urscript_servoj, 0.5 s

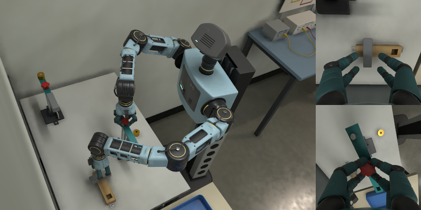R joints 112 2 -97 74 115 -90 -99, 445 65 1047, -3 0 -100, -99 16 3, 5, tips 22 -9 128, 19 12 130, -19 13 130, -19 -15 130. L joints 89 30 -93 63 -89 86 135, 593 204 911, 0 0 -100, -19 98 0, 43, tips 19 30 131, 19 -30 131, -19 -30 131, -19 30 131. Torso joints 670. Base. Camera 698 829 2125, -30 -58 -76, -94 33 12
servoj([1.9556, 0.0306, -1.6975, 1.2983, 2.0005, -1.5760, -1.7341]) # right
rq_move(244) # right
set_thumb([0.022, -0.009, 0.128]) # right
set_index([0.019, 0.012, 0.130]) # right
set_middle([-0.019, 0.013, 0.130]) # right
set_ring([-0.019, -0.015, 0.130]) # right
servoj([1.5549, 0.5169, -1.6285, 1.1036, -1.5568, 1.5071, 2.3521]) # left
rq_move(156) # left
set_thumb([0.019, 0.030, 0.131]) # left
set_index([0.019, -0.030, 0.131]) # left
set_middle([-0.019, -0.030, 0.131]) # left
set_ring([-0.019, 0.030, 0.131]) # left
set_torso([0.670])
set_base([0.000, 0.000, 0.0000])

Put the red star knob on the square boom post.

servoj([2.0624, 0.0076, -1.8345, 1.2978, 2.1443, -1.4924, -0.5092]) # right
rq_move(255) # right
set_thumb([0.019, 0.002, 0.122]) # right
set_index([0.019, -0.012, 0.116]) # right
set_middle([-0.019, -0.012, 0.116]) # right
set_ring([-0.019, 0.011, 0.117]) # right
servoj([1.5567, 0.5179, -1.6280, 1.1052, -1.5563, 1.5088, 2.3528]) # left
rq_move(157) # left
set_thumb([0.019, 0.029, 0.131]) # left
set_torso([0.669])
set_base([0.000, 0.000, 0.0005])
